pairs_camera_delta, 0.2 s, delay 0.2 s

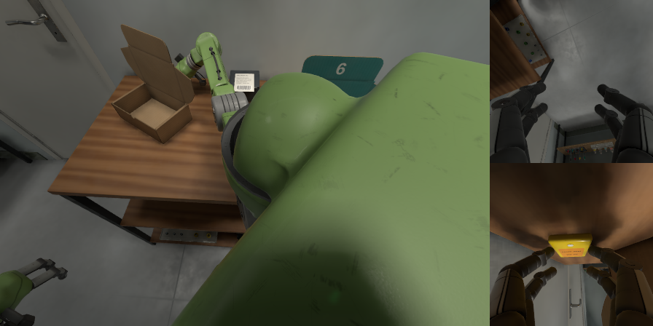R -311 -349 849, -75 21 63, -24 80 -54, 51, tips 18 -33 146, 18 34 146, -18 33 147, -18 -33 147. L -487 302 461, -23 44 87, -47 73 -50, 78, tips 18 47 146, 18 -47 146, -18 -47 146, -18 47 146. Base. Head -63 56. Camera 1345, 0 -56 -83

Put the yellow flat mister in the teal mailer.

R: position x=-5 y=+3 z=+7 rotation rx=+0.0 ry=+0.1 rz=+0.1 grip=-15 thumb thumb_x=+0 thumb_y=+9 thumb_z=-2 index index_x=+0 index_y=-14 index_z=-2 middle middle_x=+0 middle_y=-13 middle_z=-3 ring ring_x=+0 ring_y=+12 ring_z=-3 | L: position x=+0 y=+0 z=+0 rotation rx=+0.1 ry=+0.0 rz=+0.0 grip=+1 thumb thumb_x=+0 thumb_y=+0 thumb_z=+0 index index_x=+0 index_y=+0 index_z=+0 middle middle_x=+0 middle_y=+0 middle_z=+0 ring ring_x=+0 ring_y=+0 ring_z=+0 | base forward=+0 left=+0 turn_left=+0.0
